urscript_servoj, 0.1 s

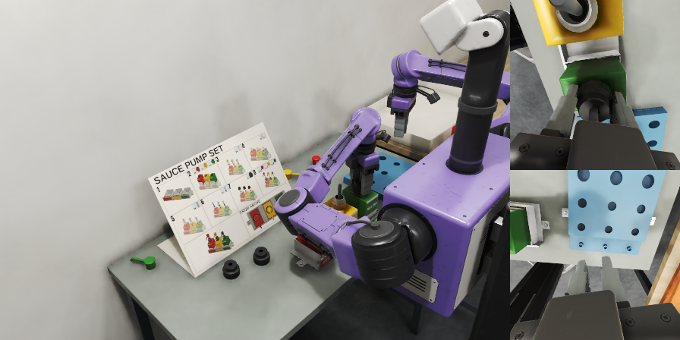R joints 139 85 58 124 -32 -128 70, 385 -350 220, 0 0 -100, 26 -97 0, 20. L joints 71 -9 108 85 -60 -138 -151, 383 -147 125, 0 0 -100, 94 -35 0, 45. Torso joints 717. Base. Camera -244 817 925, 63 -56 -54, -69 -72 -7
servoj([2.4303, 1.4901, 1.0126, 2.1663, -0.5527, -2.2285, 1.2148]) # right
rq_move(201) # right
servoj([1.2325, -0.1582, 1.8830, 1.4789, -1.0415, -2.4105, -2.6278]) # left
rq_move(132) # left
set_torso([0.717])
set_base([0.000, 0.000, 0.0000])

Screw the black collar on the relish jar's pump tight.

servoj([2.4310, 1.4917, 1.0130, 2.1671, -0.5519, -2.2300, 1.2156]) # right
servoj([1.2306, -0.1591, 1.8834, 1.4811, -1.0407, -2.4135, -2.6408]) # left
rq_move(105) # left
set_base([0.000, 0.000, -0.0006])
